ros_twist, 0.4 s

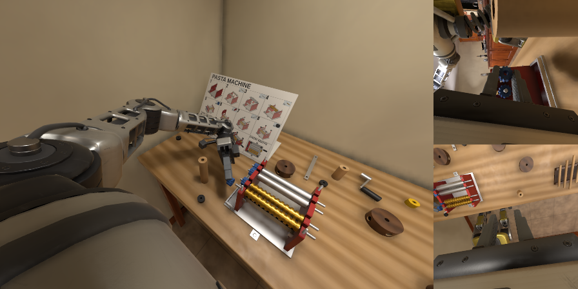R 360 -216 1266, 0 0 -100, 0 -100 0, 31. L 335 195 937, -71 -66 -23, 31 0 -95, 24. Base. Head 40 42. Camera 104 53 1321, 57 48 -67, 64 -77 0

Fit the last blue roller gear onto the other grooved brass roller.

right_twist: {linear: {x: 0.000, y: 0.000, z: 0.000}, angular: {x: 0.00, y: 0.00, z: 0.00}}
right_gripper: {position: 0.031}
left_twist: {linear: {x: -0.001, y: -0.007, z: 0.000}, angular: {x: 0.00, y: 0.01, z: -0.01}}
left_gripper: {position: 0.014}
cmd_vel: {linear: {x: 0.000, y: 0.000}, angular: {z: 0.000}}
head: {pan: 0.00, tilt: 0.00}
